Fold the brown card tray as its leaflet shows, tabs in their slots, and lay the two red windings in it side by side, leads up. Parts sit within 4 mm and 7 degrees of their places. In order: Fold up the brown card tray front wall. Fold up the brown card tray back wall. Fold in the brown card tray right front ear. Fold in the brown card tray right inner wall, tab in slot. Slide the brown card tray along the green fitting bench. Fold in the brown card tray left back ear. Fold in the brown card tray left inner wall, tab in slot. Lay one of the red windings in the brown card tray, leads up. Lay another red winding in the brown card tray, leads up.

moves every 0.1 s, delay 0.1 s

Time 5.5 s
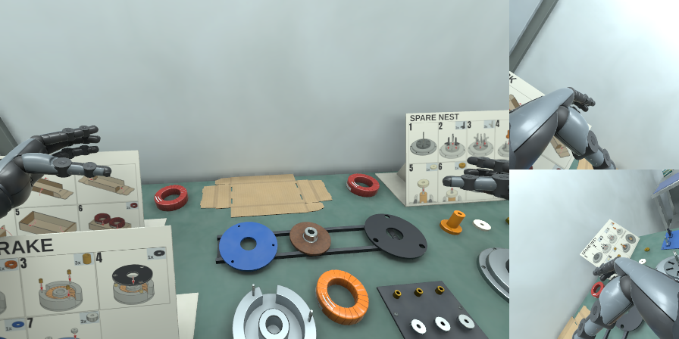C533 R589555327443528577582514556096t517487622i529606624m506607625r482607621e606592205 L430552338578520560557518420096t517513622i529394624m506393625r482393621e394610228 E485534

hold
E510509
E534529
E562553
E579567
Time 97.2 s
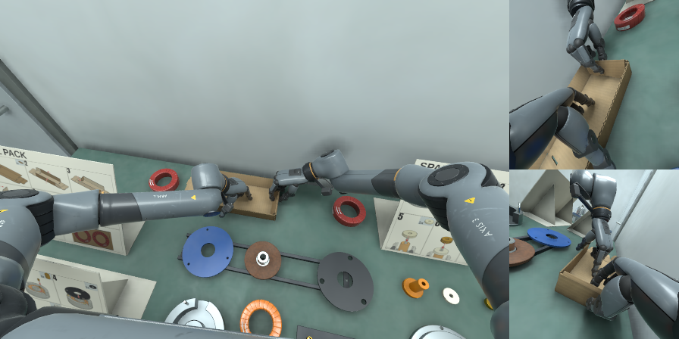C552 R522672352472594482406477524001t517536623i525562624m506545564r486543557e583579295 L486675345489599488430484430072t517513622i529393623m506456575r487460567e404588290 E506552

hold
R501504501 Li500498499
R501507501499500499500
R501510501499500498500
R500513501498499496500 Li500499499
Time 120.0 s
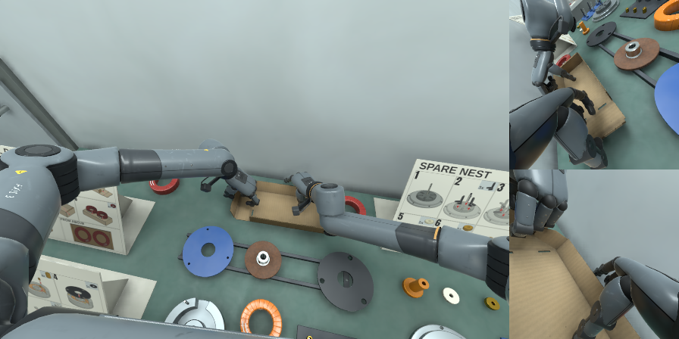C552 R539674358496598517472482594071t517487622i529604624m506544575r487540567e605592271 L490672347484599503403484517026t517484608i526427609m506456575r487460567e415577305 E506552

L494498503498500494500t498515514i501488514
Rt505508503 L489497504497501488500t500507509
L484497504497501485500t501502504i500497504
L483501503497500484500t502499501
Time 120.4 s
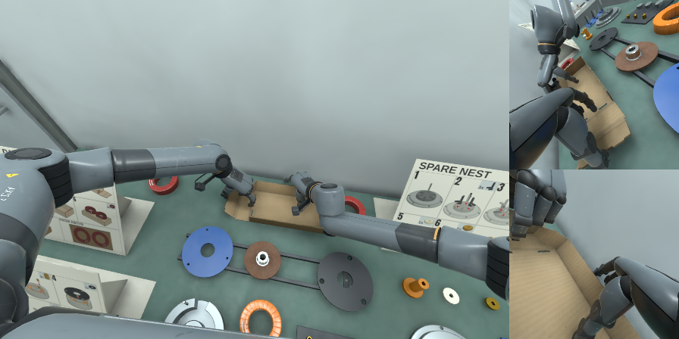C552 R538674358495598517472482594071t517487622i529604624m506544575r487540567e604592271 L488670347493600501402493518048t515498622i527412624m506456575r487460567e411578302 E506552

L486504503497499484500
L493508502497500485500
L500510502498500487500e505516494
L506511501498500490500
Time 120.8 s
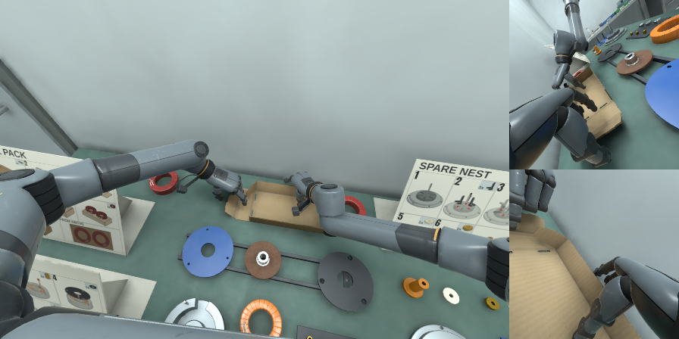C552 R539674358495598518473482594071t517487622i529604624m506544575r487540567e604592270 L483671348516599497403517517048t517497624i527410625m506456575r487460567e407584295 E506552

L510508500498500493500
L515503499
Rt505507502m500500501 L517500498
L516501498
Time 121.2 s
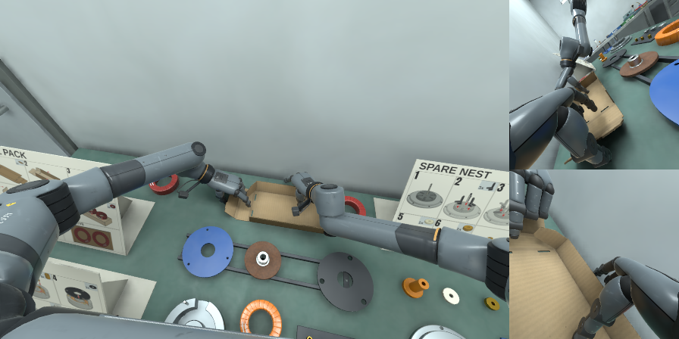C552 R539674358495598518473482594071t517487622i529604624m506544575r487540567e604592270 L488674347527596495405528517048t517498623i527410625m506456575r487460567e411589295 E506552

L514501499
Rt504506502 L512500499
Rt504504502 L509500500
L505500501
